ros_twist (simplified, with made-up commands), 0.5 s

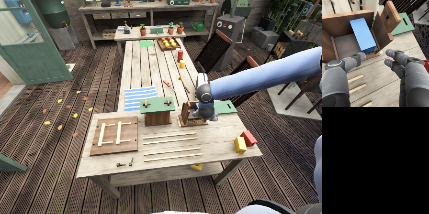R 689 -372 132, 49 -33 -81, -39 -91 13, 53, tips 0 -39 176, 15 37 178, -15 37 178. Base. Camera 135 -16 863, 68 -7 -73, -11 -99 0

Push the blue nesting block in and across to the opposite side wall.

twist: {linear: {x: -0.008, y: 0.001, z: 0.000}, angular: {x: 0.00, y: 0.00, z: 0.00}}
gripper: {position: 0.074}
thumb: {thumb_x: 0.000, thumb_y: -0.032, thumb_z: 0.000}
index: {index_x: 0.000, index_y: 0.025, index_z: 0.000}
middle: {middle_x: 0.000, middle_y: 0.025, middle_z: 0.000}
cmd_vel: {linear: {x: 0.000, y: 0.000}, angular: {z: 0.000}}
